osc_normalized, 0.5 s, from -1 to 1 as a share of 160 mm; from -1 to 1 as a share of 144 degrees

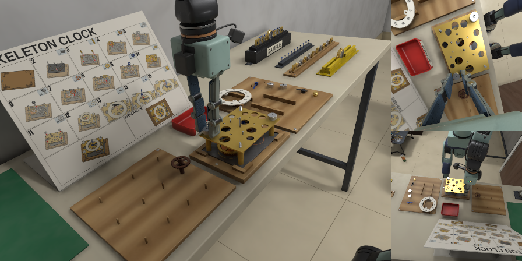R 485 59 75, 1 0 -100, -100 7 -1, 26. Base. Camera 130 451 396, 60 -60 -53, -75 -65 -11

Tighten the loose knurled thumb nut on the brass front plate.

[0.002, 0.001, 0.000, -0.002, 0.002, 0.433, 0.62, 0.000, 0.000, 0.000]
